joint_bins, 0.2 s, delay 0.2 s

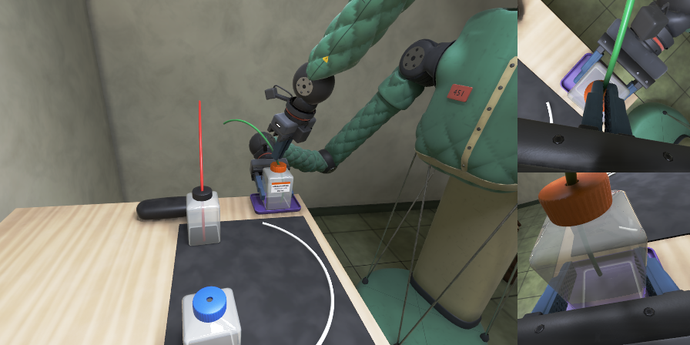R joints 15 29 -17 114 -91 68 -50, 679 -101 37, 15 93 -34, 99 -16 0, 70. L joints 135 2 -146 114 142 -12 168, 679 -112 152, 15 -38 -91, -93 -36 0, 5. Torso joints 624. Camera 982 494 420, -34 -83 -43, -93 36 5

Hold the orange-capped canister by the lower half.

128 128 128 128 128 128 128 138 128 128 128 128 128 128 128 72 128
